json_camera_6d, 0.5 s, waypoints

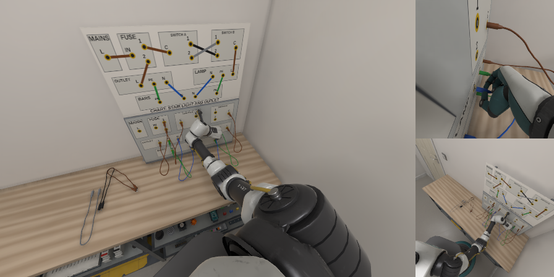R 36 -25 906, -10 30 95, 98 -15 16, 0, tips 16 36 106, 19 56 108, 6 45 63, -10 44 56, -22 42 51. Base. Head -41 43. Camera 750, 0 -73 -68
{"arm": {"position": [0.036, -0.025, 0.906], "rotation": [-0.191, -0.941, 0.280, 0.976, -0.152, 0.155], "gripper": 0.000, "thumb": [0.016, 0.036, 0.106], "index": [0.019, 0.056, 0.108], "middle": [0.006, 0.045, 0.063], "ring": [-0.010, 0.044, 0.056], "little": [-0.022, 0.042, 0.051]}, "base": [0.000, 0.000, 0.000], "head": [-0.716, 0.747]}

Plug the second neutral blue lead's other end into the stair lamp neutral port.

{"arm": {"position": [0.032, -0.031, 0.911], "rotation": [-0.191, -0.941, 0.278, 0.976, -0.152, 0.156], "gripper": 0.000, "thumb": [0.022, 0.060, 0.090], "index": [0.024, 0.034, 0.091], "middle": [0.006, 0.045, 0.063], "ring": [-0.011, 0.043, 0.055], "little": [-0.021, 0.041, 0.051]}, "base": [0.000, 0.000, 0.000], "head": [-0.718, 0.747]}
